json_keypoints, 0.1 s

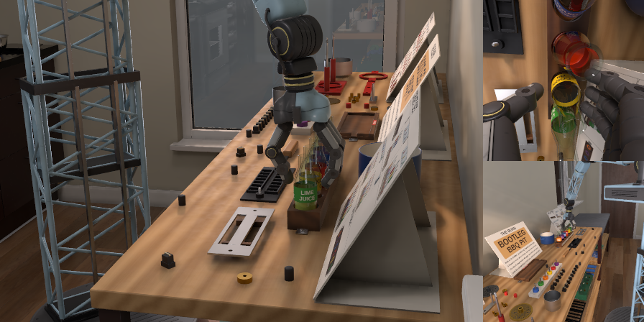R 833 130 86, 7 6 -100, 72 69 9, 64, tips 0 -43 176, 30 40 178, 0 44 178, -30 40 178. Base. Camera 1930 -724 546, -81 51 -30, 54 84 -3
{"arm": {"points": [825.1, 122.2, 206.0, 802.5, 100.6, 82.7, 863.4, 158.4, 90.3], "thumb": [0.0, -43.2, 176.0], "index": [30.3, 40.0, 177.9], "middle": [0.0, 44.4, 178.1], "ring": [-30.3, 40.4, 178.1]}, "base": [0.0, 0.0, 0.000]}

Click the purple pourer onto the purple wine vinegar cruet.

{"arm": {"points": [825.2, 122.3, 210.8, 803.4, 101.4, 87.6, 862.8, 157.9, 95.0], "thumb": [0.0, -43.6, 175.7], "index": [30.3, 41.1, 178.0], "middle": [0.0, 42.4, 178.0], "ring": [-30.3, 41.4, 178.2]}}
